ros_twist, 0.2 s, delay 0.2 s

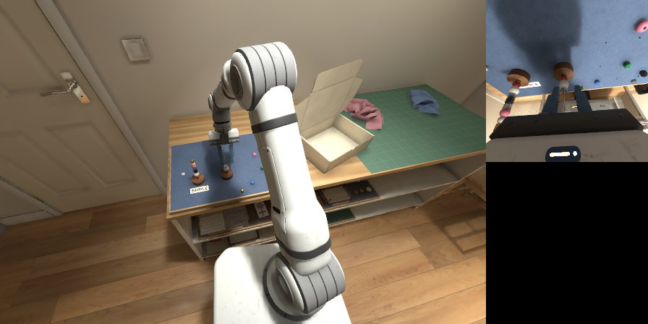R 486 167 882, -50 -4 -86, 8 -100 0, 30. Camera 0 144 1456, 63 -6 -77, -9 -100 0

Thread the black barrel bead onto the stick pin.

twist: {linear: {x: -0.025, y: -0.232, z: 0.003}, angular: {x: 0.00, y: -0.04, z: 0.18}}
gripper: {position: 0.030}
